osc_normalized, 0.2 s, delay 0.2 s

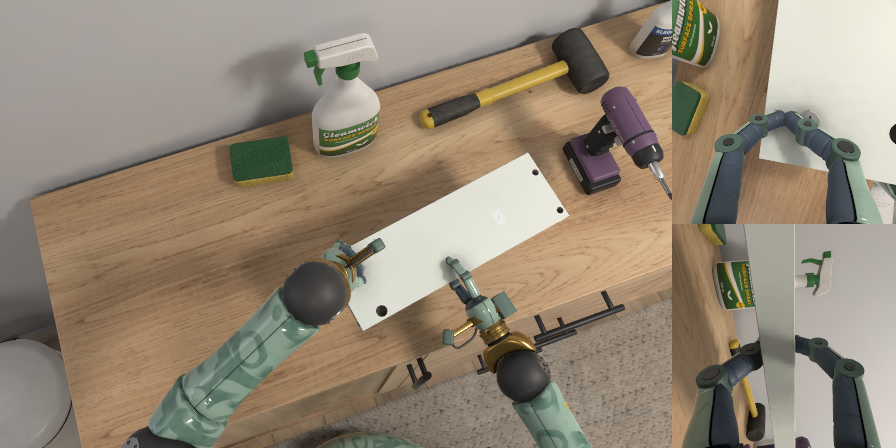R 379 -208 129, 97 21 9, -9 -2 100, 8, tips 0 -12 96, 0 7 94. L 420 -85 161, 36 -40 -84, -93 -23 -29, 0, tips 0 5 95, 0 -3 96. Camera 201 19 970, 32 -11 -94, -33 -94 0

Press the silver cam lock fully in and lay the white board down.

[0.000, 0.000, 0.000, 0.000, 0.000, 0.000, 0.99, 0.000, 0.000, 0.000, 0.000, 0.000, 0.000, -0.022, 0.001, 0.013, 0.005, -0.048, 0.003, 1.00, 0.000, 0.000, 0.000, 0.000, -0.008, -0.002]
